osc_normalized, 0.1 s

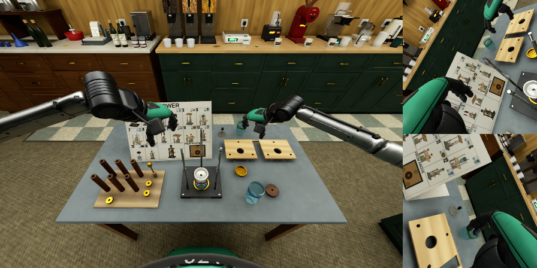R 559 -229 943, 12 -21 -97, 83 56 -1, 70, tips 15 4 125, 24 89 126, 6 89 125, -10 40 66, -22 39 60. L 422 124 1062, 8 12 -99, -84 54 0, 70, tips 15 -4 125, 24 -89 126, 6 -90 125, -10 -41 65, -21 -39 59. Base. Head 0 43. Camera 103 0 1390, 70 0 -72, 0 -100 0

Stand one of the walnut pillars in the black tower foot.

[0.000, 0.000, 0.000, 0.000, 0.000, 0.000, -0.47, 0.000, 0.000, 0.000, 0.000, 0.000, 0.000, 0.000, 0.000, 0.000, 0.000, 0.000, 0.000, 0.000, 0.000, 0.000, 0.018, 0.116, -0.087, -0.016, 0.011, 0.011, -0.46, 0.000, 0.000, 0.000, 0.000, 0.000, 0.000, 0.000, 0.000, 0.000, 0.000, 0.000, 0.000, 0.000, 0.000, 0.000, 0.000, 0.000, 0.000, 0.000, 0.000]
